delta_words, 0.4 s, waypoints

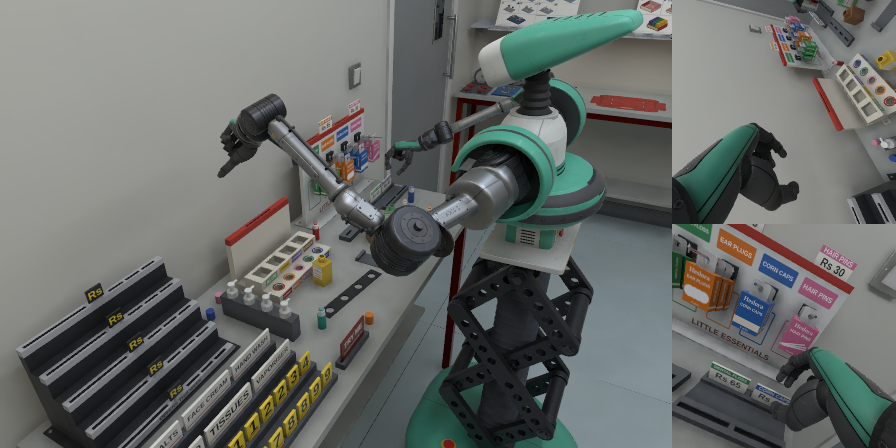R 188 758 1671, -37 93 -3, -81 -31 50, 28, tips 15 26 124, 24 68 126, 6 68 125, -10 40 66, -22 39 59. L -242 425 971, -69 72 10, -15 -1 -99, 24, tips 15 -20 124, 15 -74 126, 6 -43 74, -10 -40 66, -21 -39 59. Base. Camera 1675, -2 51 86, 100 3 0

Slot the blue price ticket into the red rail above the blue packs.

R left 14 down 17 away 8 tipaway 0 close 1t500500500i500500500r500499500l500500500 L right 0 open 1t500500500i500500499m500499500r500500499l500500500 B500500500
